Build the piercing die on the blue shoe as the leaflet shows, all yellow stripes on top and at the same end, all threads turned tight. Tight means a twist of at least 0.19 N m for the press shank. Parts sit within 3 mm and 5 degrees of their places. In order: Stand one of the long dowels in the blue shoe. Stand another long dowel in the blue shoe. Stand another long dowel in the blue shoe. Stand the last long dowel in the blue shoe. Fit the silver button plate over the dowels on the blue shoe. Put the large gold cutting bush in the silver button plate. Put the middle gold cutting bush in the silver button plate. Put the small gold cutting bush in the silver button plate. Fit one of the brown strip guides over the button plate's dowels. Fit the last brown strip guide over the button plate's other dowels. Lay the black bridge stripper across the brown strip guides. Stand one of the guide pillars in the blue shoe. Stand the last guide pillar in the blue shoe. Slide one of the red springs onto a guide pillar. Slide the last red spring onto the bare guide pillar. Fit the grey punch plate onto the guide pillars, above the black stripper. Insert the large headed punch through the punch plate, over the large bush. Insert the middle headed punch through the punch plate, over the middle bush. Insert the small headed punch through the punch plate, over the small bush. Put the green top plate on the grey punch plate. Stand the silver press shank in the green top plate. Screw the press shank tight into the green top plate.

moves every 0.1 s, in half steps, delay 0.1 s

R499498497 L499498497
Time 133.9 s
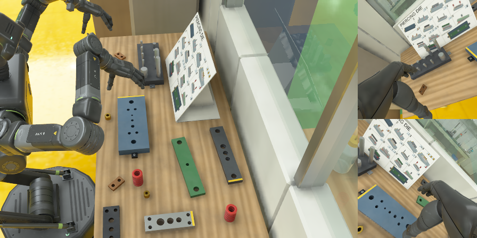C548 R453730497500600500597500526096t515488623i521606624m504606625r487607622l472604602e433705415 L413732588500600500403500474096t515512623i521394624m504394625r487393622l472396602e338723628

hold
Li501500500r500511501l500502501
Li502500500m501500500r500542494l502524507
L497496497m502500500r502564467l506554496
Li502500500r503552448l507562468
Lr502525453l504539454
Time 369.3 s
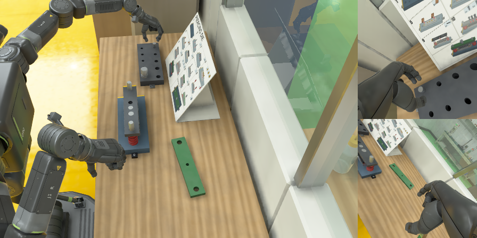C548 R454712393499600499585501553049t515503624i515590625m506543574r490540566l478539560e408710323 L471770625500600498403499476039t515480624i524426626m506426625r490460566l479461560e384709580

L507512511503496499500
hold
hold
hold
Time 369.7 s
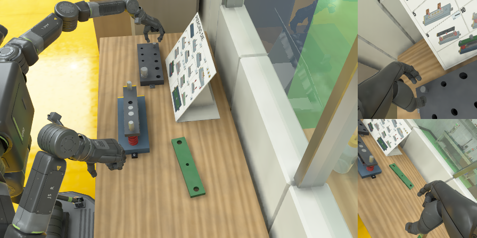C548 R454712393499600499585501553049t515503624i515590625m506543574r490540566l478539560e408710323 L472772627500600499403500474039t515480624i524426626m506426625r490460566l479461560e386711579

hold
hold
hold
L501496496
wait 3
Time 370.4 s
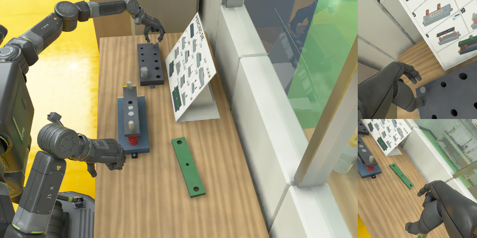C548 R454712393499600499585501553049t515503624i515590625m506543574r490540566l478539560e408710323 L472772627500600500403500474039t515480624i524426626m506426625r490460566l479461560e386711579

L498508499t500497500i500503500m500503500
L498520499502500501500t500495500i500505500m500505500
L498526499t500495500i500506500
L500522500t500496500i500506500m500505500
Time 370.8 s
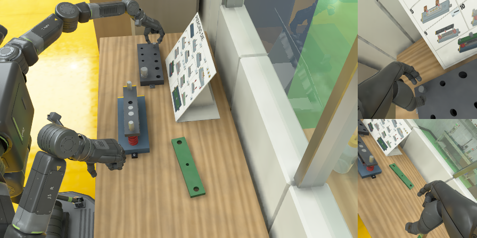C548 R454712393499600499585501553049t515503624i515590625m506543574r490540566l478539560e408710323 L472775627500600500403500474030t515476624i524431626m506431625r490460566l479461560e386712579

L498512499t500496500i500506500m500505500
Lt500496500i500506500m500505500
Lt500496500i500506500m500505500
Lt500496500i500506500m500505500
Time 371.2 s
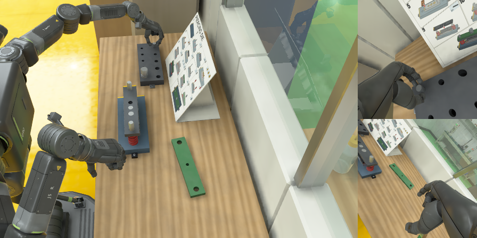C548 R454712393499600499585501553049t515503624i515590625m506543574r490540566l478539560e408710323 L472777627500600500403500474020t515472624i524438626m506436625r490460566l479461560e387713579

Lt500496500i500506500m500505500
Lt500496500i500506500m500505500
Lt500495500i500506500m500505500
Lt499500500i500501499m500505500
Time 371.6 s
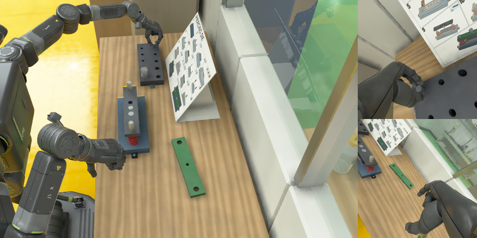C548 R454712393499600499585501553049t515503624i515590625m506543574r490540566l478539560e408710323 L472777627500600500403500474011t515469625i524444626m506442626r490460566l479461560e387713579

Lt500495498i499504498m500502498
Lt501489496i498505497m500503497r500500498l500499498
Lt501488496r500500497l501500497
Ll501499497
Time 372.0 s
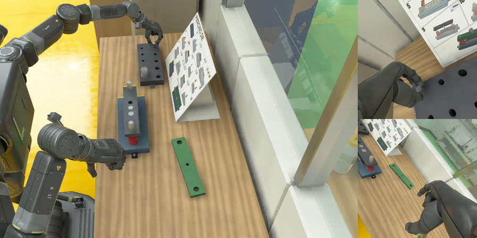C548 R454712393499600499585501553049t515503624i515590625m506543574r490540566l478539560e408710323 L472777627500600500403500474009t515467624i524444625m506442625r490460564l479461558e387713579

Lm500505498r500500497l501499497
L498484499i499506498r500500497
L500462500l500500498
L501440485500504500500r500500497l500500498
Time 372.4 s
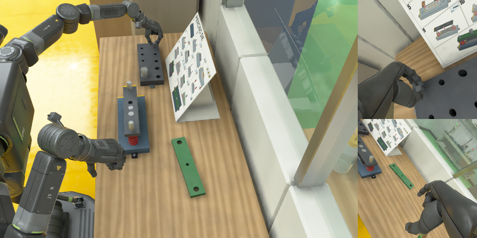C548 R454712393499600499585501553049t515503624i515590625m506543574r490540566l478539560e408710323 L472776627500600500403500474009t515467624i524444625m506442625r490460561l479460555e387713579

L503428463500510500500t501490497l500500498
Re500498500 L504432429500518500500i498506498r500499497l500499498e461456514
L507448396500526500500t502489497i498507498m500506498l500499498e459464515
L511462374500530500500t502487496m500507497e465474509
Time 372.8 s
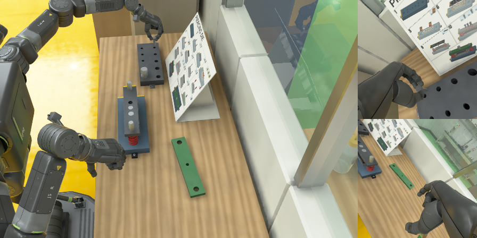C548 R453711393499600499585501553049t515503624i515590625m506543574r490540566l478539560e408709323 L474762615500600500401500485009t515467624i524444625m506442625r490459558l479459552e379704582

L511470366500532500500i499508497r499499499e478482507
L511476366497532501500l500499499e487484502
L511476368497532501500
L505478366498532499500i498507498r500499499
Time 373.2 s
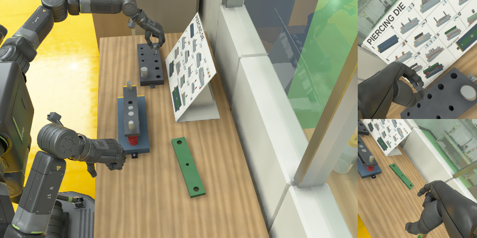C548 R454711393499600499585501553049t515503624i515590625m506543574r490540566l478539560e407709323 L476757588500600500400500508008t515467624i524445625m507442625r490458557l478458551e376701582

L498476368500532500500
L489476369500532500500
L480474370498534499500e503486497
L468476370497534501500e499484497
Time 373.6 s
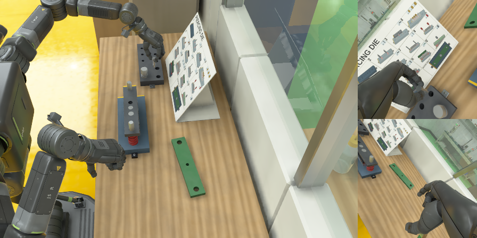C548 R454712393499600499585501553049t515503624i515590625m506543574r490540566l478539560e408709323 L475753561500600501405500530008t515467624i524445626m507442625r490458556l478458551e376699582

L458476373497532501500e496486499
L452478377499532502500e498492499
L450476378498532499500e503490497
L449478380498532499500e508484494
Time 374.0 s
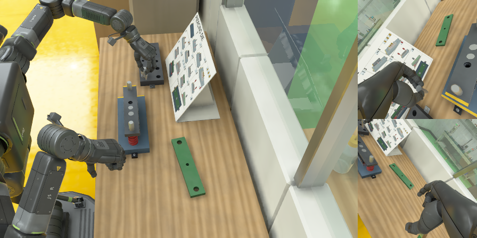C548 R453712393499600499585501553049t515503624i515590625m506543574r490540566l478539560e408710323 L465748535500600501414500551008t515467624i524445626m507442625r490458556l478458551e375697582

L451480381498530499500
L454488390499528502500
L462500415499522502500
L475510440497516501500
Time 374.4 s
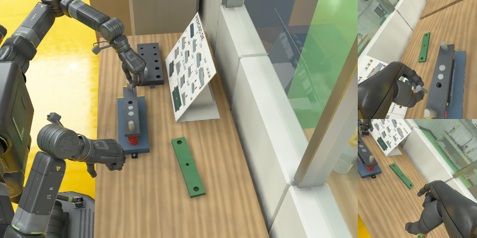C548 R453712393499600499585501553049t515503624i515590625m506543574r490540566l478539560e407709323 L456746514500600501426500567008t515467624i524445626m507442625r490458556l478458551e379694580

L485520465497510501500
L493520485500506500500
L497510497
hold
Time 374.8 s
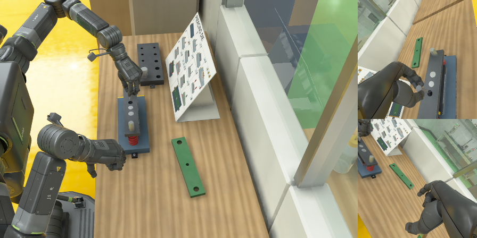C548 R454712393499600499585501553049t515503624i515590625m506543574r490540566l478539560e408709323 L455749509500600500429500571008t515467624i524445626m507442625r490458556l478458551e381694579

hold
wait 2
L499500502
hold
L499500502
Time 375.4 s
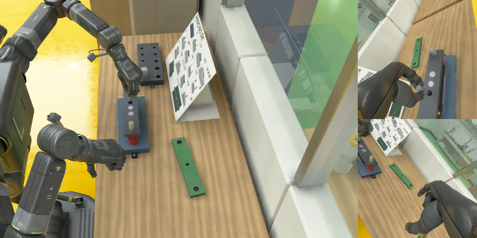C548 R454712393499600499585501553049t515503624i515590625m506543574r490540566l478539560e407709323 L454750509500600500429500571008t515467624i524445626m507442625r490458556l478458551e381695579

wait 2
L497500501497500501500
L497500503495500502500
L496502505493500502500
L497504503
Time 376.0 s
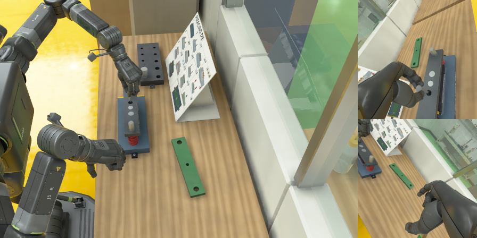C548 R454712393499600499585501553049t515503624i515590625m506543574r490540566l478539560e407709323 L454750509499600498429501571008t515467624i524445626m507442625r490458556l478458551e380696580

L497506501
L498508499
L500510500
L500510500e503494497
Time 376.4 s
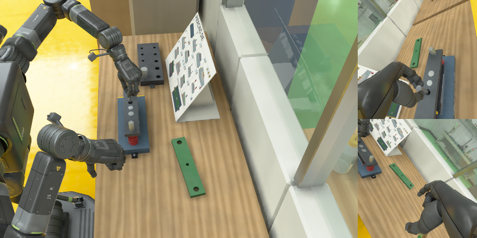C548 R453712393499600499585501553049t515503624i515590625m506543574r490540566l478539560e407709323 L454752509499600497429502571008t515467624i524445626m507442625r490458556l478458551e380697580

L500510500e500496500
L498508499
L498508499
L497508501
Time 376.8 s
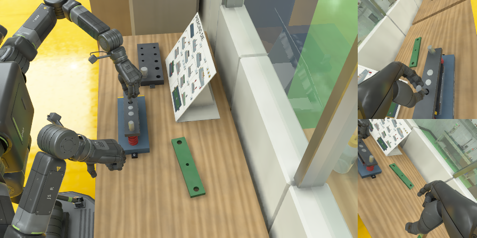C548 R454712393499600499585501553049t515503624i515590625m506543574r490540566l478539560e408709323 L454754509499600497429502571008t515467624i524445626m507442625r490458556l478458551e381696580

L500510500t503487496m499507497r500499500
L500510500
L500510500
L498510499
